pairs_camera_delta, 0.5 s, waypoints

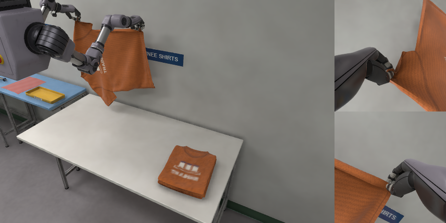R -194 -543 1570, 28 36 89, 37 -89 25, 0, tips 16 45 122, 22 60 125, 5 59 125, -11 54 121, -30 55 109. L -664 -675 1761, 26 45 85, -87 49 1, 0, tips 16 -49 120, 21 -58 126, 5 -59 126, -11 -52 121, -29 -53 109. Base. Camera 1900, 2 -85 -53

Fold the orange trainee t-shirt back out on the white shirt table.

R: position x=-20 y=-29 z=+3 rotation rx=+0.7 ry=+0.0 rz=-0.5 thumb thumb_x=+3 thumb_y=+21 thumb_z=-11 index index_x=-1 index_y=-17 index_z=-7 middle middle_x=+0 middle_y=-9 middle_z=-4 ring ring_x=+0 ring_y=+0 ring_z=+0 little little_x=+0 little_y=+0 little_z=+0 | L: position x=-23 y=-2 z=+20 rotation rx=+0.3 ry=+1.6 rz=+7.2 thumb thumb_x=+3 thumb_y=-17 thumb_z=-9 index index_x=-2 index_y=+18 index_z=-8 middle middle_x=+0 middle_y=+9 middle_z=-4 ring ring_x=+0 ring_y=+0 ring_z=+0 little little_x=+0 little_y=+0 little_z=+0 | base forward=+0 left=+0 turn_left=+0.0
